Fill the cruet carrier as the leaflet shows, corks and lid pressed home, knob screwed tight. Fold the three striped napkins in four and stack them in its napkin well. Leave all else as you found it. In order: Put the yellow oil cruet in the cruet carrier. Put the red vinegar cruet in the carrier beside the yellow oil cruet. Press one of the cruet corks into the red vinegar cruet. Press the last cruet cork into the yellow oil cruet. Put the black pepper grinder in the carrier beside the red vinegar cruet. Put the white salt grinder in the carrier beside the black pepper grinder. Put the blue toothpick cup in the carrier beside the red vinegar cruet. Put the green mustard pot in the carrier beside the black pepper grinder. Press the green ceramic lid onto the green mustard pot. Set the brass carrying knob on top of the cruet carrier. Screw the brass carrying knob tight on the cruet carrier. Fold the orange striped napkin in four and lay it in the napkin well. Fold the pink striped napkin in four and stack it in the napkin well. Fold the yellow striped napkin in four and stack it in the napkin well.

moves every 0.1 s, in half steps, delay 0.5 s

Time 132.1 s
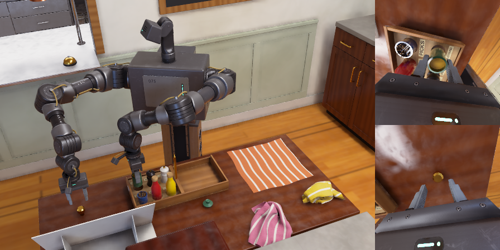C535 R374792540500600500406500467054e350695590 L432791571500600500466500594043e487696561

L500512500
L501510502
L501510502
L501510502
L500512500
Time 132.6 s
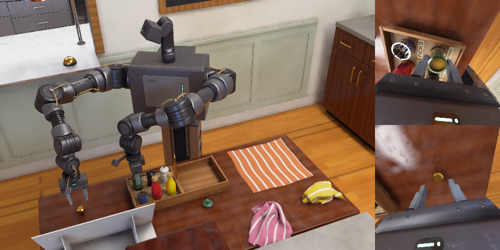C535 R374792540500600500406500467054e350695590 L432794572500600500466500594043e486698561

L500512500
L500512500
L500510500
L500510500
L500510500
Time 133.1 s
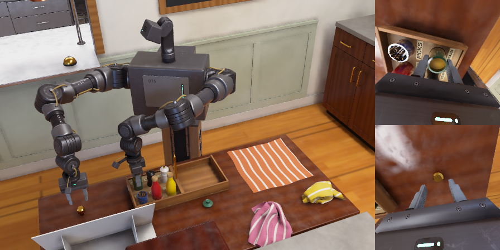C535 R374792540500600500406500467054e350695590 L432797572500600500466500594043e486700561

L501510502
L501510502
L500510500
L500510500
L500508500
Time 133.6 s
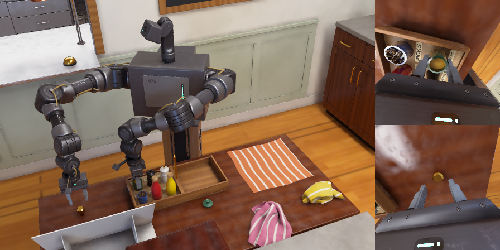C535 R374792540500600500406500467054e350695590 L432800572500600500466500594043e485703561

L500498500
hold
hold
hold
hold
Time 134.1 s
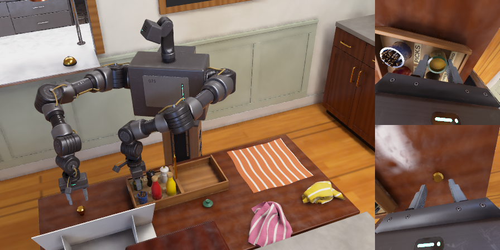C535 R374792540500600500406500467054e350695590 L432802572500600500466500594043e485704561

L501500502
L501500502500500500509
hold
L502500499
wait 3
L500492500
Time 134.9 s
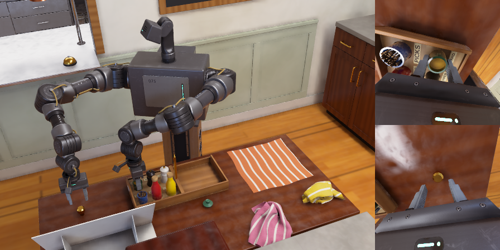C535 R374792540500600500406500467054e350695590 L432802572500600500466500594049e485704561

L500480500
L500464500
L501450502
L501442502
L501442502
L500454500
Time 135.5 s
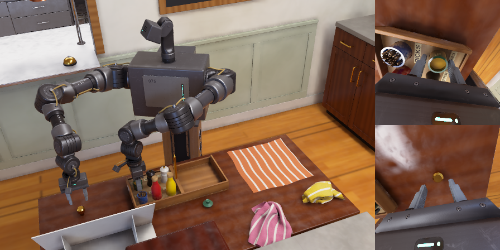C535 R374793540500600500406500467054e350695590 L432801571500600500466500594052e485703561

L498470501
L500486500500500500500
hold
hold
hold
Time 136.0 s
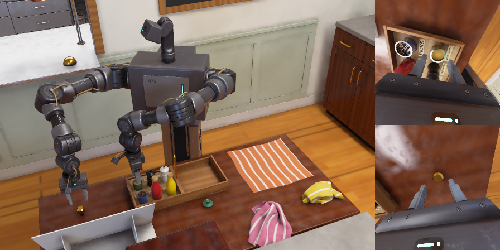C535 R374792540500600500406500467054e350695590 L432788572500600500466500594052e487695561

L505490493500500500497
L510478484
L518460469
L525446458500500500497e535454494
L533436449
L538434446500500500497
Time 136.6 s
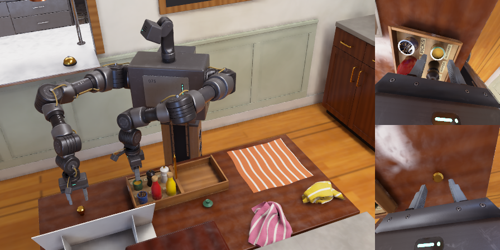C535 R374792540500600500406500467054e351695590 L432786572500600500466500594052e488693561

L550448447
L560466447500500500497
L574484448
L582494449
L586498450e579490482
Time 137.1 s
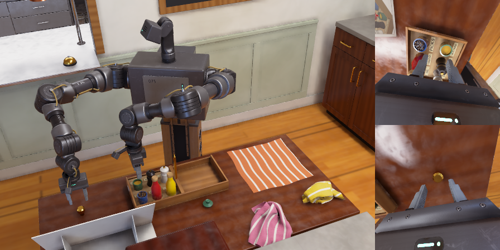C535 R374793540500600500406500467054e350695590 L437775562500600500466500594043e496684559

L588500452e578490486
L586500453
L584502457500500500497
L586508469
L586516484500500500497
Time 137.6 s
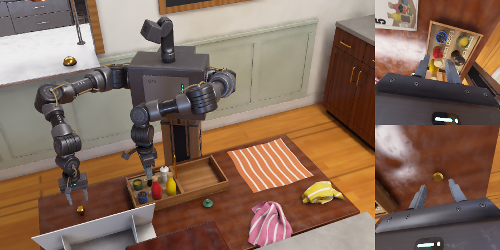C535 R374792540500600500406500467054e350695590 L453769550500600500466500594040e513680554

L586526506
L586532518e578514499
L586536527e578516502
L587538528e580520505
L586538527e580522508
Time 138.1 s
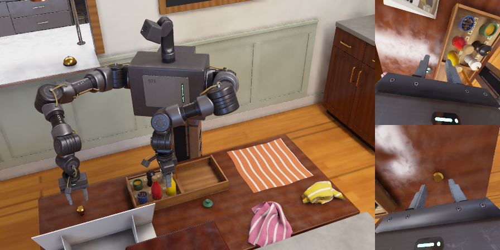C535 R374793540500600500406500467054e350695590 L474770540500600500466500594037e532680552

L586538527
L579542525
L569550523
L548562517
L526568509
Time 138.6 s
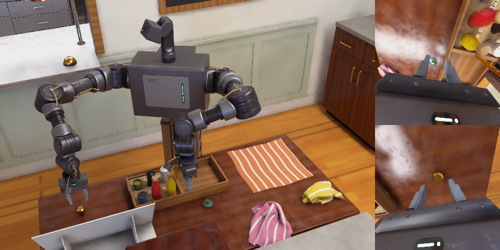C535 R374792540500600500406500467054e350695590 L494778544500600500466500594037e552685552

L511560504
L502544499
L500522500
hold
hold
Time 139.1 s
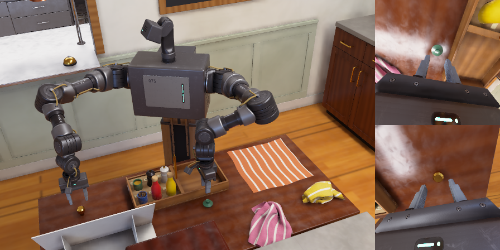C535 R374792540500600500406500467054e350695590 L511790549500600500466500594037e565694553

hold
hold
L499504498
L500510500500502500500
L500520500
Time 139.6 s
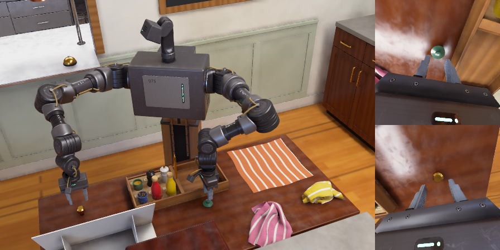C535 R374792540500600500406500467054e350695590 L511798549500600500466500594037e564699553

L500526500e492514496
L498530501e490514495
L498532501
L500532500
L500532500
L500524500
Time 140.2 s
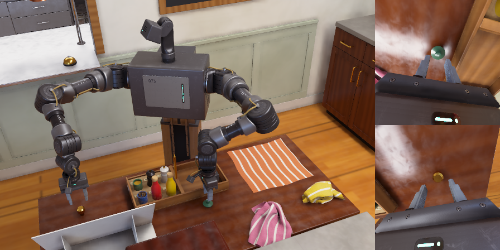C535 R374792540500600500406500467054e351695590 L511800549500600500467500594037e564701552

L500516500
hold
hold
hold
L500500500499500498494
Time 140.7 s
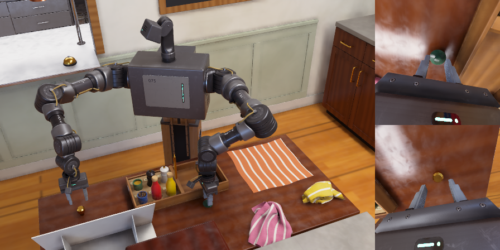C535 R374792540500600500406500467054e351694590 L511808549500600500467500594037e562706551

hold
hold
hold
L498498501500500500494
hold
L500500500500500500494
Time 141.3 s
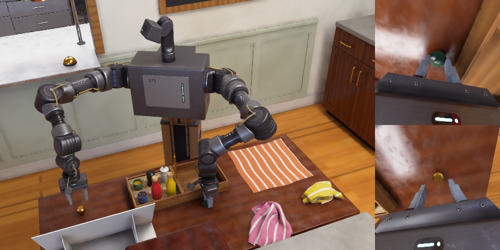C535 R374792540500600500406500467054e351694590 L511809549500600500467500594037e561706551

L500500500
L500500500500500500494
hold
hold
hold
